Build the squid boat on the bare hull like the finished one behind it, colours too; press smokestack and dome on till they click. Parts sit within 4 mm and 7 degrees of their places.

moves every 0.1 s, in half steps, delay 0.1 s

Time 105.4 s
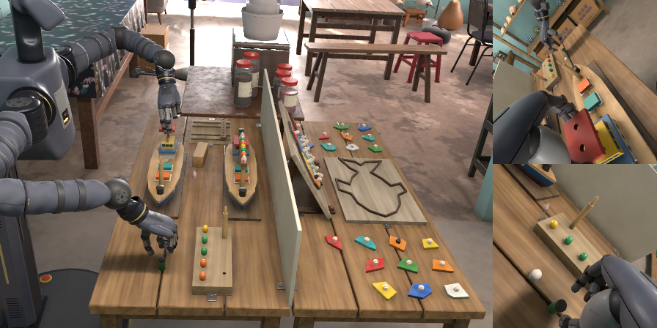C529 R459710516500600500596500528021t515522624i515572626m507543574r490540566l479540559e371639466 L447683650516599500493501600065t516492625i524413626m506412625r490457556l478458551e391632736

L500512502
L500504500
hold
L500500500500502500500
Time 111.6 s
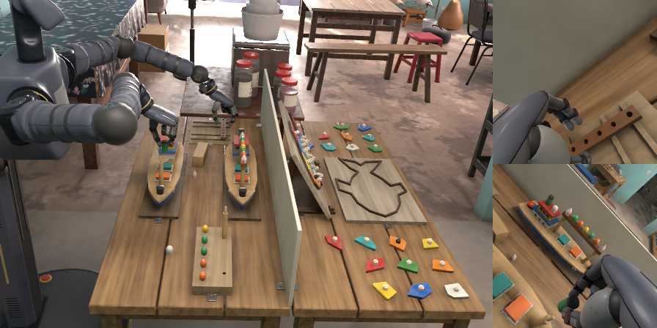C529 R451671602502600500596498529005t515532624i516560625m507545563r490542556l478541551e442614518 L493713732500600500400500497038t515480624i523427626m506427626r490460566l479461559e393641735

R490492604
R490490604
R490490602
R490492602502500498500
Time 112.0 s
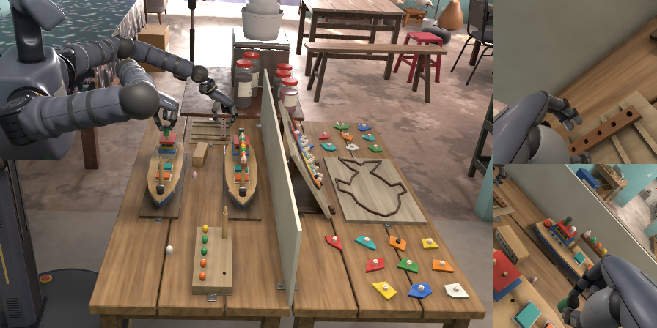C529 R449669622502600500596498529005t515532624i516560625m507545563r490542556l478541551e446612537 L493713731500600500400500497038t515480624i523427626m506427626r490460566l479461559e393641735

R490492604e498492606
R490496600e490492602
R492516586
R493538568e499540566
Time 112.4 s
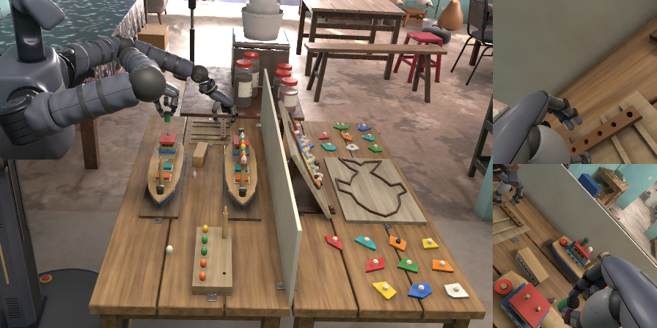C529 R447668647503600501596497529005t515532624i516560625m507545563r490542556l478541551e446612565 L493713732500600500400500497038t515480624i523427626m506427626r490460566l479461559e393641735

R497556538e509570542
R500562510e514580514
R500548498e510558502 L500498498
R500530498
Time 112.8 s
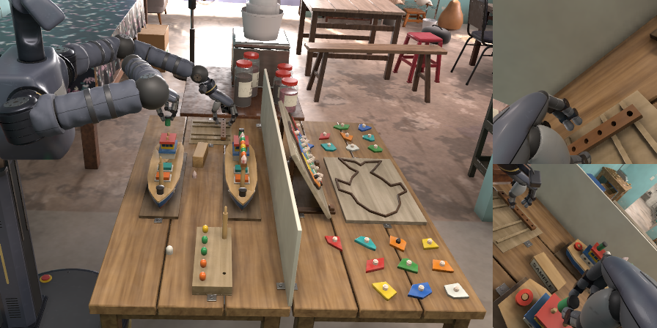C529 R446679655503600501596497529005t515532624i516560625m507545563r490542556l478541551e447624570 L493713732500600500400500497038t515480624i523427626m506427626r490460566l479461559e393641735

R498514500
R498504500
hold
hold
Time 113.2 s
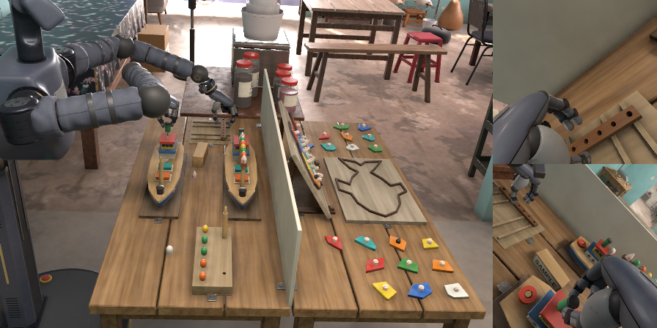C529 R446683655503600501596497529005t515532624i516560625m507545563r490542556l478541551e448627571 L493713732500600500400500497038t515480624i523427626m506427626r490460566l479461559e393641735

hold
hold
R500500498
R504504498e504518494
R504506498502500500500e504528496
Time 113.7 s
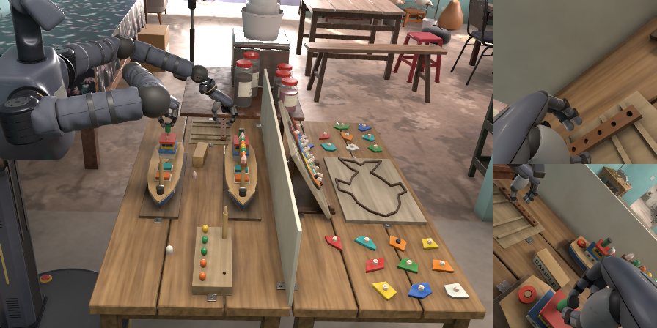C529 R446683654503600501596497529005t515532624i516560625m507545563r490542556l478541551e448627570 L493713732500600500400500497038t515480624i523427626m506427626r490460566l479461559e393641735

R504508498e504526494
R502508496e502516496
R502508498e502514496
R500508500e500510502
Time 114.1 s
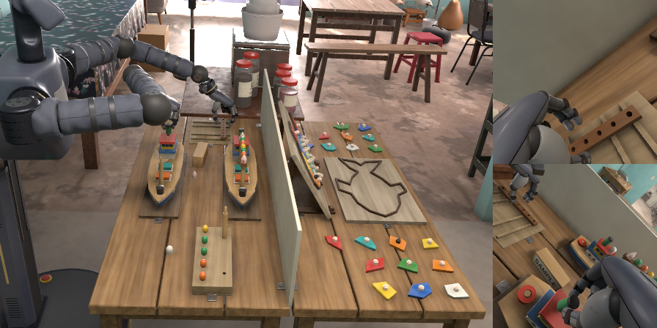C529 R447685654503600502596497529005t515532624i516560625m507545563r490542556l478541551e449633569 L493713731500600500400500497038t515480624i523427626m506427626r490460566l479461559e393641735

R500510500e500502500
R502510498 Le500498500
R502508498
R502508498
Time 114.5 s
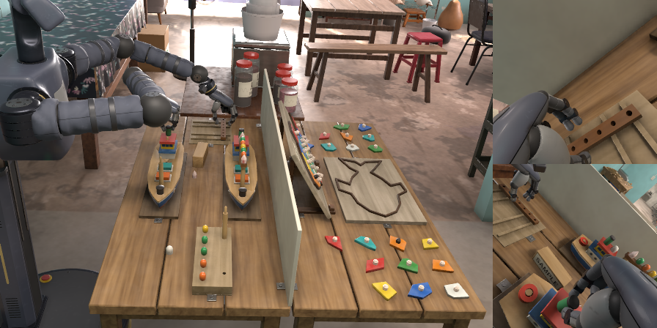C529 R447686654503600502596497529005t516532624i516559625m507545563r490542556l478541551e449634569 L493713732500600500400500497038t515480624i523427626m506427626r490460566l479461559e393641735

hold
R502500500 L502500500
hold
hold
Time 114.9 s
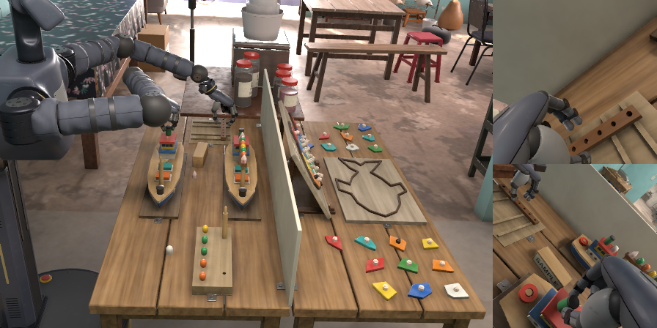C529 R447686654503600502596497529005t516532624i516559625m507545563r490542556l478541551e449633569 L493713732500600500400500497038t515480624i523427626m506427626r490460566l479461559e393640735

hold
hold
hold
R502494498t500517494r500501500
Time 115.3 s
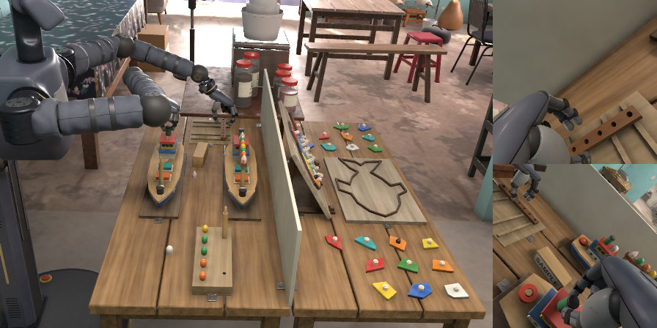C529 R447686654503600502596497529005t516532624i516559625m507545563r490542556l478541551e449633569 L493713732500600500400500497038t515480624i523427626m506427626r490460566l479461559e393640735

R502488498
R502484498
R500484498
R500490500
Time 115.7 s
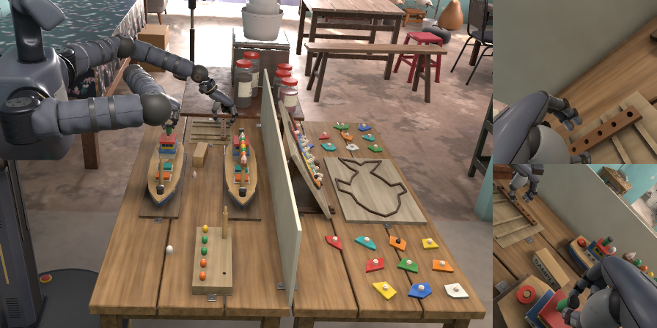C529 R447684654503600502596497529005t515532624i516560625m507545563r490543556l478541551e449633569 L493713732500600500400500497038t515480624i523427626m506427626r490460566l479461559e393640735

hold
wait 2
R498500500
R498502500502500502500
R498506500
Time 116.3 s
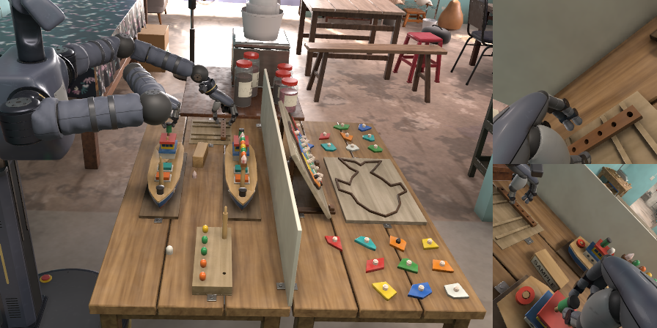C529 R447683654503600502596497529005t514532624i516560625m507545563r490543556l478541551e449632569 L493713732500600500400500497038t515480624i523427626m506427626r490460566l479461559e393640735

R498510500502502500500
R498510500
R498510500500500500500t503517495i503485495
R500510500
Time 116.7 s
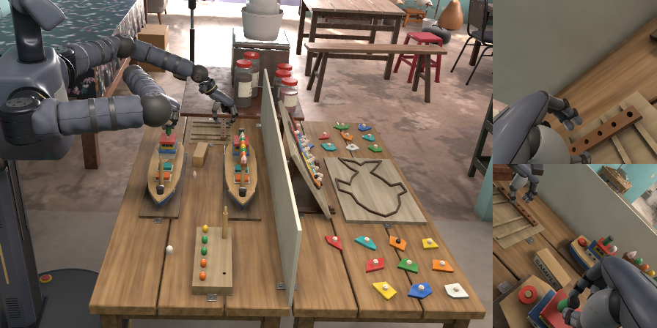C529 R447685654502600503596497528005t514532624i516560625m507545563r490543556l478541551e449633569 L493713732500600500400500497038t515480624i523427626m506427626r490460566l479461559e393640735

R500510500
R500510500
hold
R500500500
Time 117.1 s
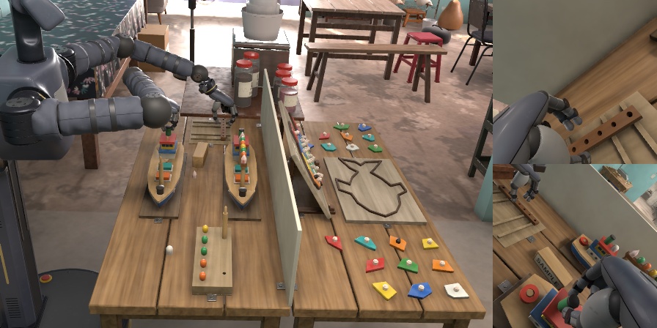C529 R446686654502600503596497528005t515533624i517560625m507545563r490543556l478541551e449634569 L493712731500600500400500497038t515480624i523427626m506427626r490460566l479461559e393640735

hold
hold
hold
hold
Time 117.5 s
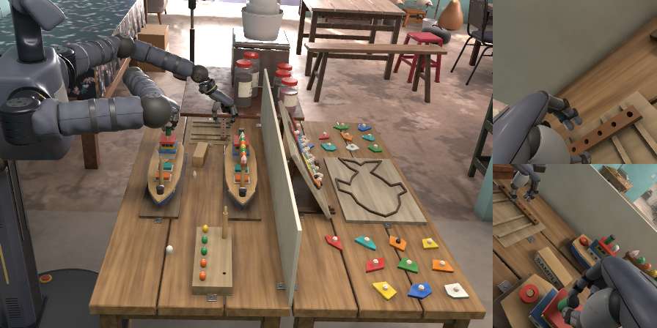C529 R446686654502600503596497528005t515533624i517560625m507545563r490543556l478541551e449634569 L493713732500600500400500497038t515480624i523427626m506427626r490460566l479461559e393640735

hold
R500500498t502513496i501487496
R500498498t501505499i500495499
Rt500499500i500501500
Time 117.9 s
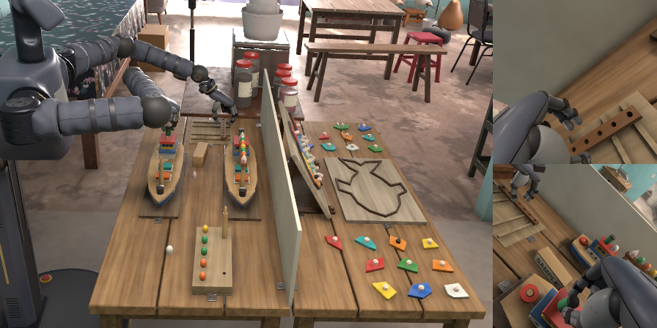C529 R446686654502600503596497528005t515532624i516561626m507545563r490543556l478541551e449634569 L493713732500600500400500497038t515480624i523427626m506427626r490460566l479461559e393640735

R500498500t500498500i501502500
R500492500t500497500i500503500
R500480500t500496500i500503500
R500458500t500496500i499504500m500499505r500499504l500499503
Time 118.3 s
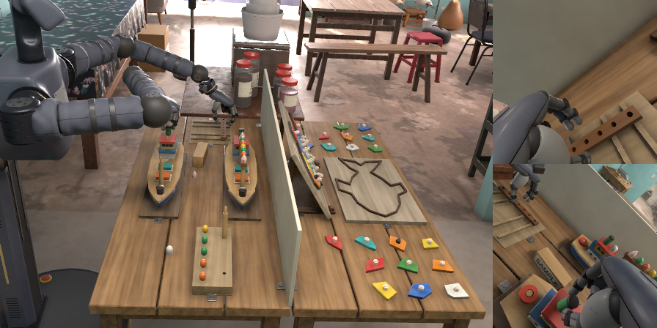C529 R447684654502600503596497528011t515529624i517564626m507545563r490543556l478541551e449633569 L493713732500600500400500497038t515480624i523427626m506427626r490460566l479461559e393640735

R502440496m500499506
R504438476t500494500i499507500m499500507r501497504l501497504
R505446450t500494500m499500506r500499505l501499504
R509472424m500500505r500499505l501499504e509480428
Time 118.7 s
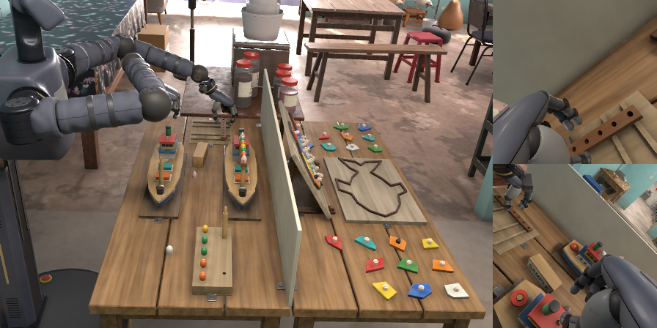C529 R447671649502600503596497528020t515523624i516571626m506544571r490540562l479539556e449628564 L493713732500600500400500497038t515480624i523427626m506427626r490460566l479461559e393640735

R512498404r500501503
R512510396498500502500r500500502l500500502
R512512396m500500501
R512510398
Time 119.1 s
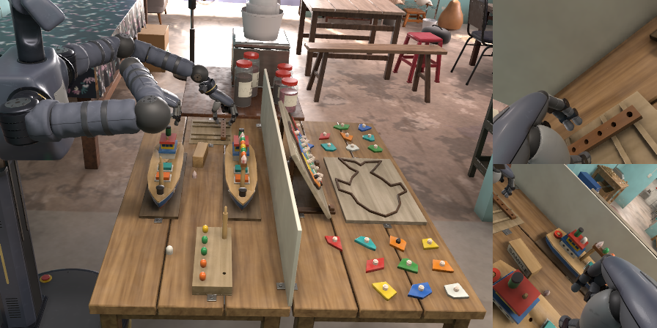C529 R450672630502600503596497528022t515521624i516572626m507544574r490541565l479539559e451628547 L493713731500600500400500497038t515480624i523427626m506427626r490460566l479461559e393640735

R512510400r500500501e480506392
R512512398
R512510398498500502500
R512510398
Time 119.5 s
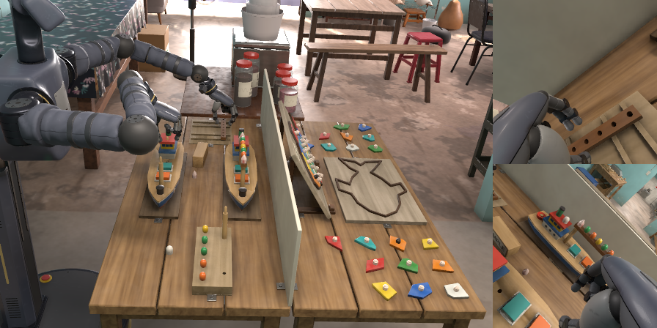C529 R453674607502600503596498528022t515521624i516572626m506543574r490540566l478539559e446630523 L493713732500600500400500497038t515480624i523427626m506427626r490460566l479461559e393640735

R512510398498500500500
R512510398498500500500e430510395
R512510398e418506400
R512510398e408510406
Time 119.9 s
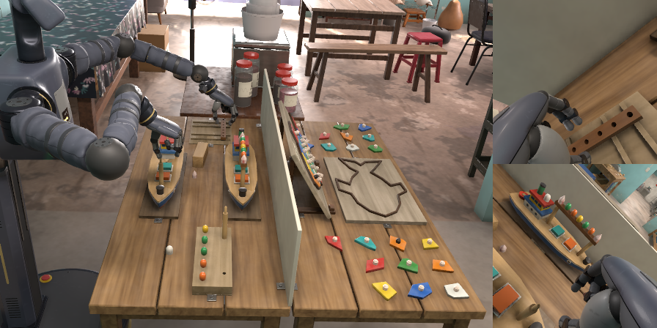C529 R456677582501600502596498528022t515521624i516572626m506543574r490540566l478539559e429634493 L493713731500600500400500497038t515480624i523427626m506427626r490460566l479461559e393640735

R512512398498500502500e402514414
R514510398e397508424
R512510398
R512510398498500500500
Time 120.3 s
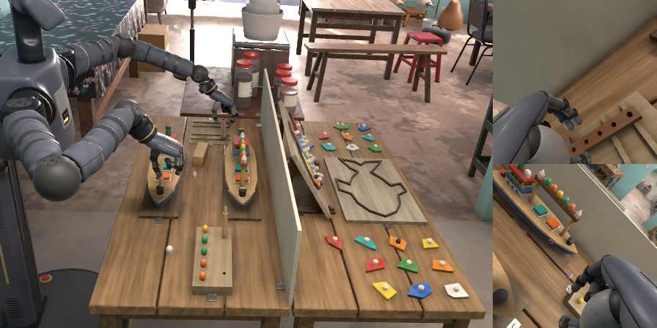C529 R458679562500600501596499528022t515521624i516572626m506543574r490540566l478539559e412636479 L493713731500600500400500497038t515480624i523427626m506427626r490460566l479461559e393640735

R512512398
R512520402
R510534412
R509554436
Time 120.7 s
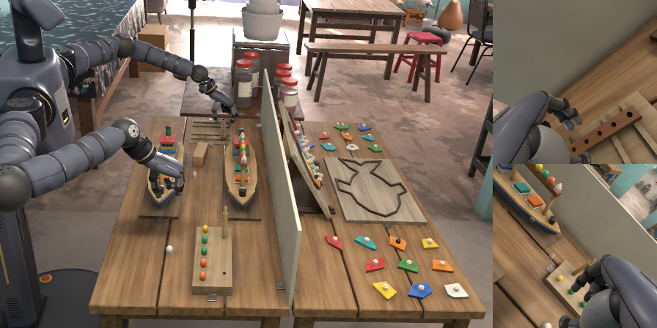C529 R461683540500600500596500528022t515521624i516572626m506543574r490540566l478539559e390637469 L493713731500600500400500497038t515480624i523427626m506427626r490460566l479461559e393640735

R505572462
R504582484
R502584496
R500578500
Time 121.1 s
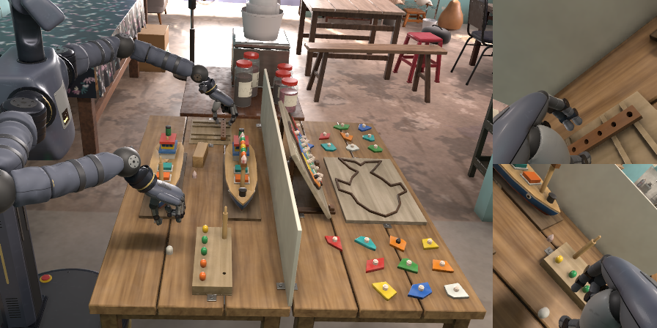C529 R462699532500600500596500529022t515521624i516572626m506543574r490540566l478539559e383638468 L493713731500600500400500497038t515480624i523427626m506427626r490460566l479461559e393640735

R498568500
R498548500
R500528500
R500512502
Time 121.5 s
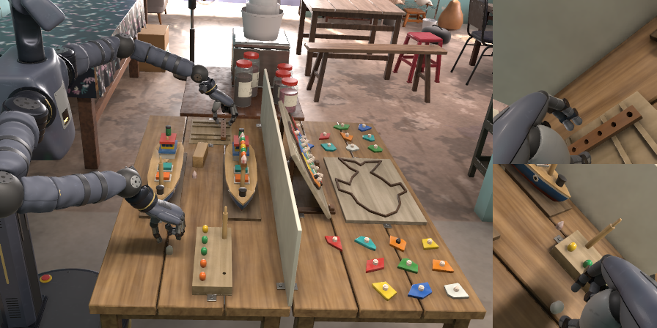C529 R462713532500600500596500528022t515521624i516572626m506543574r490540566l478539559e386641468 L493713731500600500400500497038t515480624i523427626m506427626r490460566l479461559e393640735

hold
R498500500
hold
R500502500t500504500i499496499
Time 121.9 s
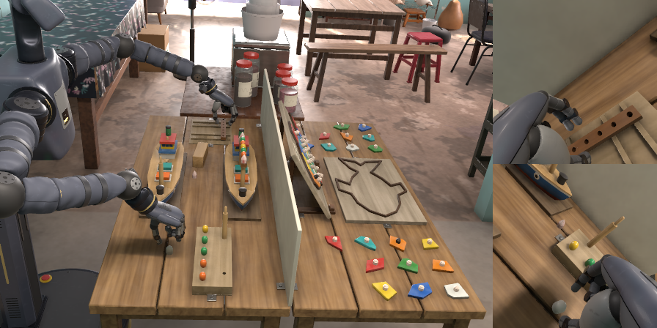C529 R462713532500600500596500528022t515521624i516572626m506543574r490540566l478539559e386641468 L493713731500600500400500497038t515480624i523427626m506427626r490460566l479461559e393640735

R500508500t501504500i500494499r500500499
R500518500t500503500i500497500r500499500
R500528500t500504499i500496499r500500499
R500532500t501510498i501491498m500500497r500500497l501501498
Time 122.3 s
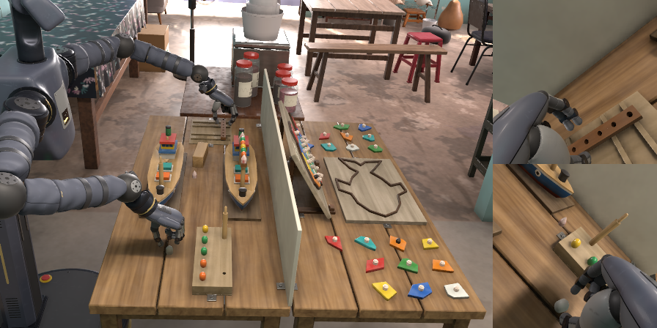C529 R462717533500600500596500528016t515525624i515568625m506543574r490540566l478539559e387642469 L493713731500600500400500497038t515480624i523427626m506427626r490460566l479461559e393640735

R500528500t500503500i500496500m499500500r500501500l501500500
R500522500t500501501m500500501r500500501l500500501
Rt499500501i499500501
R498504500t500503501i500497501
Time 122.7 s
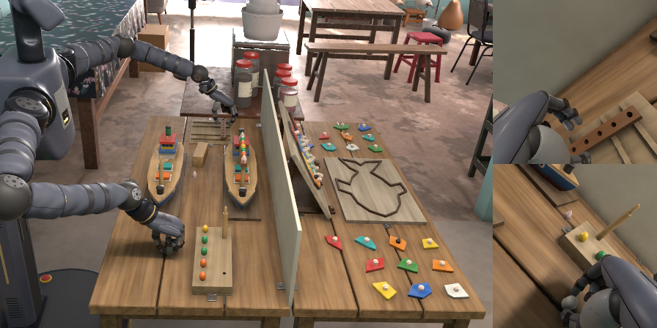C529 R462722532500600500596500528010t515529624i515564625m506543574r490540566l479539559e389643469 L493713731500600500400500497038t515480624i523427626m506427626r490460566l479461559e393640735

Rt500504500i500496500
Rt500505500i501495500
Rt500503499i501495499
Rt501509497i502489496m500500498r500500498l501500498
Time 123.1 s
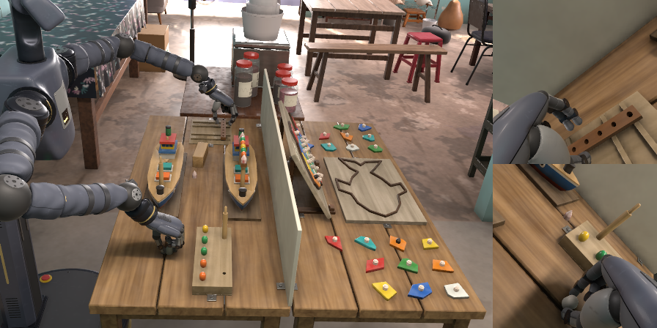C529 R462722533500600500596499528007t515531625i515562626m507543574r490540566l478539560e389643469 L493713732500600500400500497038t515480624i523427626m506427626r490460566l479461559e393640735

Rt502516495i503483494m500500497r500500497
R500498500t502518494i503483494m500500497l501500497
R500490500m500500497r500500497
R502478500m500500497r500500497l501500498
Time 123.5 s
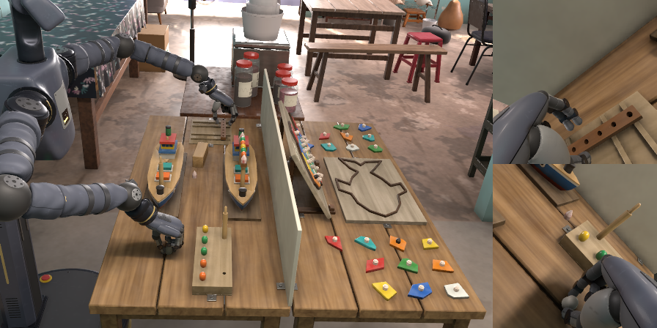C529 R462721533500600500596500528005t515532624i517560625m507544571r490540563l479539557e389643469 L493713731500600500400500497038t515480624i523427626m506427626r490460566l479461559e393640735

R502456500m500500497r500500497l500500498
R500436500m500500497r500500497l500500498
R498422500
R498416500m500500497r500501497l500501498
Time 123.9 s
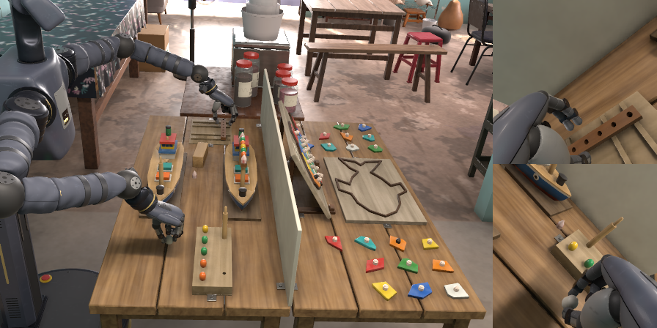C529 R462710533500600500596500528005t515532624i517560625m507544567r490540560l479539554e386641468 L493713731500600500400500497038t515480624i523427626m506427626r490460566l479461559e393640735

R500414500
R500414506t503517495m500500497l500501498
R498418518
R495424536m500501498r499501499l500501499
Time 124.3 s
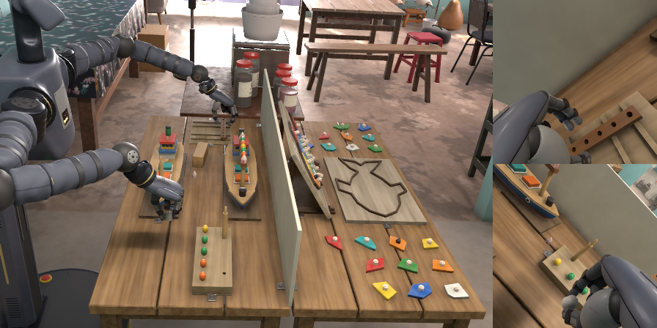C529 R462691533501600500596499528005t515532624i517560625m507544564r490541557l479541552e382638468 L493713731500600500400500497038t515480624i523427626m506427626r490460566l479461559e393640735

R493440562e554494511
R490456584e576490521 Le502494502
R490474596t504517494r500502499l500501499e591490530
R488484600
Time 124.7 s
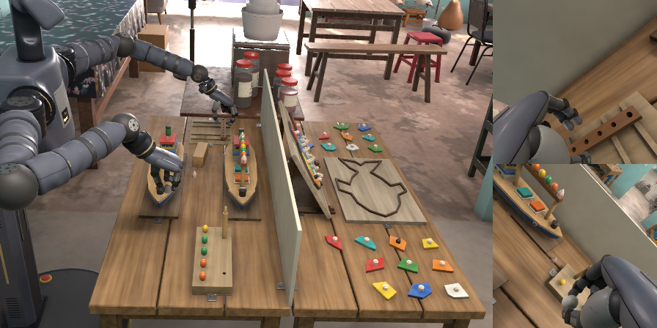C529 R459679551500600500596499528005t515532624i517560625m507545563r490542556l478542551e398636472 L493713731500600500400500497038t515480624i523427626m506427626r490460566l479461559e393640735

R486490604
R486490604
R486490604
R486490604500498498500e600484586
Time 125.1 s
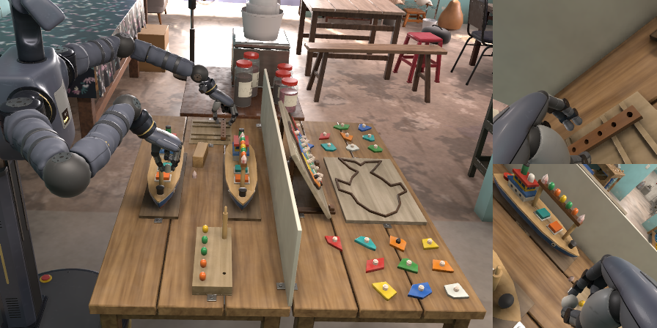C529 R457677571500600500596500528005t517533624i517560626m507545563r490543556l478542551e416635482 L493713731500600500400500497038t515480624i523427626m506427626r490460566l479461559e393640735

R486490604e592482596
R486490602e582484604
R486490602e572486609
R486490602502500500500e558482615
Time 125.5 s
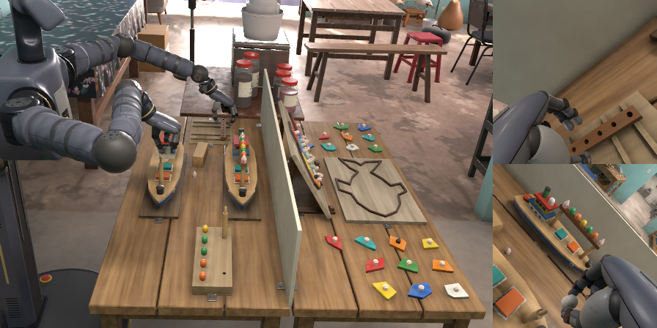C529 R453674597501600500596499529005t517533624i517560626m507545563r490543556l478542551e441631509 L493713732500600500400500497038t515480624i523427626m506427626r490460566l479461559e393640735

R486490604502500498500
R484490604
R486488604
R486490602
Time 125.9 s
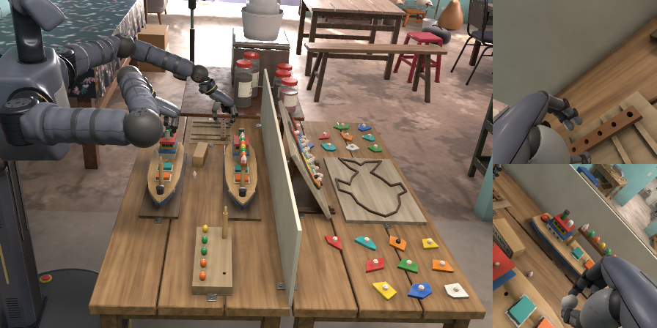C529 R450672617502600500596498529005t517533624i517560626m507545563r490543556l478542551e448628529 L493713732500600500400500497038t515480624i523427626m506427626r490460566l479461559e393640735

R486490600e508486610
R486494600502500498500e500484604
R488516586
R489538566
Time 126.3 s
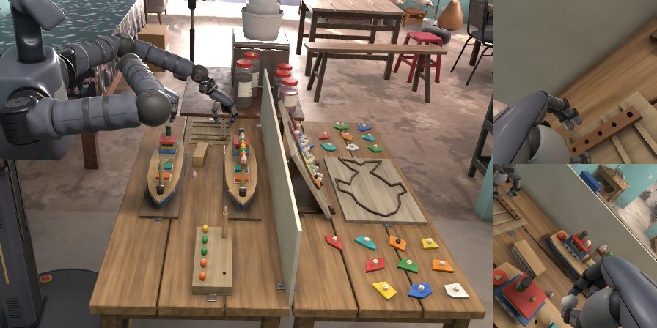C529 R447671640503600500596497529005t517533624i517560626m507545563r490543556l478542551e450625553 L493713732500600500400500497038t515480624i523427626m506427626r490460566l479461559e393640735

R495556536
R498562510
R500550498
R500530498
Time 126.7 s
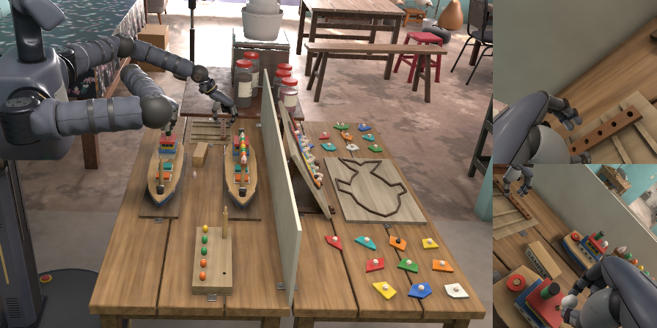C529 R446683646503600500596497529005t517533624i517560626m507545563r490543556l478542551e450632563 L493713732500600500400500497038t515480624i523427626m506427626r490460566l479461559e393640735

R500512500
hold
hold
R500500498
hold
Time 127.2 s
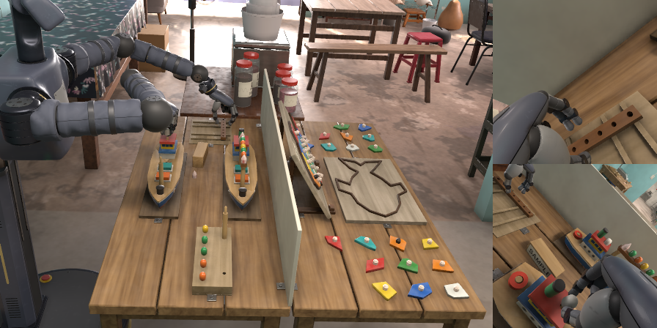C529 R446686647503600501596497529005t517533624i517560626m507545563r490543556l478542551e450634563 L493713732500600500400500497038t515480624i523427626m506427626r490460566l479461559e393640735

hold
R500502500498500502500
R500504498494502502500
R500506498494502502500
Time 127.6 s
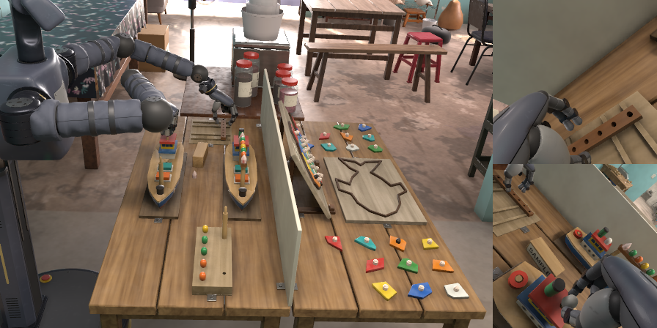C529 R446686646502600500596498529005t517533624i517560626m507545563r490543556l478542551e450634563 L493713732500600500400500497038t515480624i523427626m506427626r490460566l479461559e393640735

R500508500498500502500
R500510500
R500510498
R500510498
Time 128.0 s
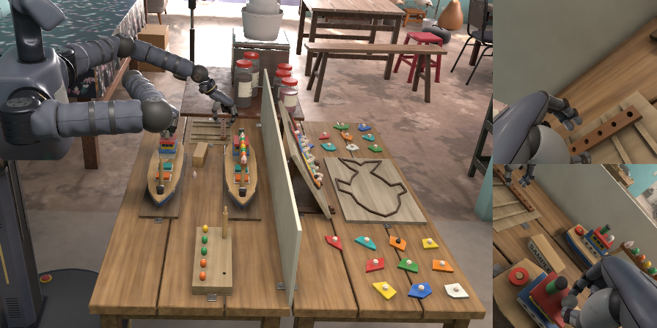C529 R446688646501600498596500528005t517533624i517560626m507545563r490543556l478542551e450635564 L493713732500600500400500497038t515480624i523427626m506427626r490460566l479461559e393640735

R500510500
hold
R498502500
hold
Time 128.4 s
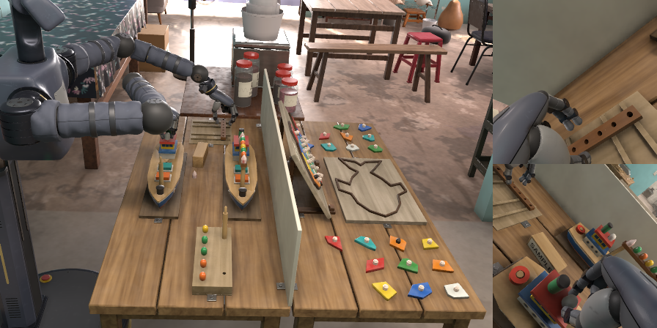C529 R447690646501600498596500528005t517533624i517561626m507545563r490543556l478542551e450636564 L493713732500600500400500497038t515480624i523427626m506427626r490460566l479461559e393640735

hold
R500498500t502512496i501487495
R500496500t500504499i500496499
Rt500499500i500501500
Rt500498500i500502500
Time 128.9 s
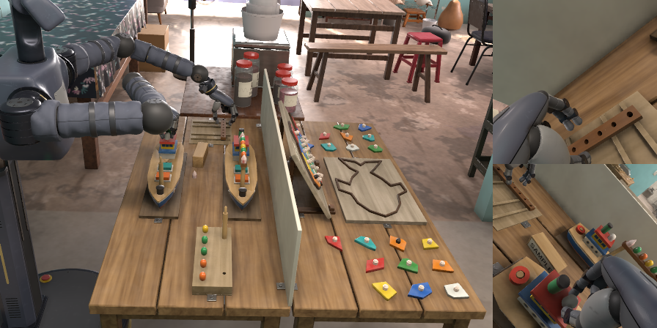C529 R446689646501600498596500528007t516532624i516562626m507545563r490543556l478542551e450636564 L493713732500600500400500497038t515480624i523427626m506427626r490460566l479461559e393640735

R500490500t500497500i500503500
R500478498t501500500i500499500e500480498
R502458494t500496500i500505500m500500501
R508446482t500494500i500507500m500499505r500499502l500499501
